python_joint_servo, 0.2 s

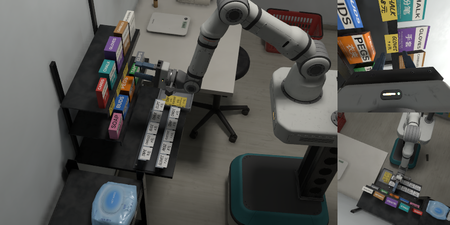R joints -6 49 119 12 -85 87, 719 22 307, 99 -10 13, -13 2 99, 48. Torso joints 585. Camera 487 1201 1446, 6 -65 -76, -100 -9 0
arm.servo_j([-0.103, 0.847, 2.079, 0.207, -1.490, 1.522])
arm.gripper.move(0.048)
torso.move(0.585)

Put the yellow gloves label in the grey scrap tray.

arm.servo_j([-0.100, 0.858, 2.064, 0.204, -1.498, 1.529])
